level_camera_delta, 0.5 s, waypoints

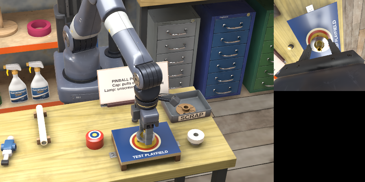R 43 966 1059, 0 100 0, 25 0 -97, 58. Camera 1036, 1 60 80, 100 -2 0

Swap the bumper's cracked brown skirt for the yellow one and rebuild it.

R500500499500500500516
